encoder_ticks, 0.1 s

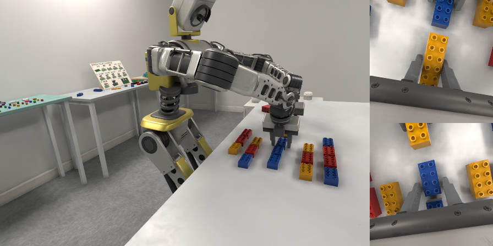R joints 86 36 -111 101 94 -45 -26, 429 -58 20, 3 42 -91, 100 -7 0, 43. L joints 72 38 -91 96 90 -59 -39, 438 66 23, -3 -42 -90, -100 6 0, 37. Torso joints 339. Base. Camera 476 -887 373, -45 84 -31, 89 45 -7
3032,2459,783,3195,3118,1541,1756,43,2870,2479,1012,3144,3077,1372,1607,37,339,0,0,2048

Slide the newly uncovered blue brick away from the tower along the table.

3032,2458,783,3196,3116,1542,1758,48,2870,2480,1012,3147,3074,1374,1609,54,339,0,0,2048
